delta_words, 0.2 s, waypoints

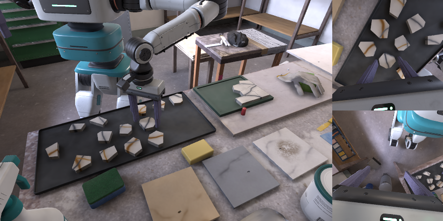R -599 217 687, 0 100 0, 98 0 -21, 128. L -78 482 526, 0 100 0, -93 0 37, 73. Camera 508, -1 64 77, 100 2 0

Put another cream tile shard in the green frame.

R right 0 L right 0 close 17
